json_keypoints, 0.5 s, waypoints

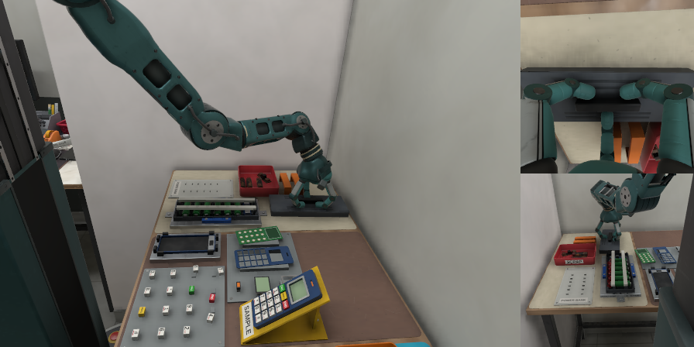R 569 139 5, 0 0 -100, -81 58 0, 38, tips 0 -27 137, 24 14 136, -24 14 136. Base. Camera 280 -575 496, 17 87 -46, 99 -16 5
{"arm": {"points": [569.4, 139.1, 125.2, 592.6, 121.9, 5.2, 545.5, 155.6, 5.3], "thumb": [0.0, -27.1, 136.5], "index": [23.9, 13.8, 136.5], "middle": [-23.5, 13.6, 136.2]}, "base": [0.0, 0.0, 0.000]}

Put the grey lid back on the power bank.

{"arm": {"points": [568.7, 136.4, 125.2, 588.1, 122.1, 5.2, 548.8, 150.2, 5.2], "thumb": [0.0, -22.1, 136.5], "index": [19.8, 11.8, 136.5], "middle": [-19.5, 11.6, 136.2]}, "base": [-0.4, 0.0, -0.001]}
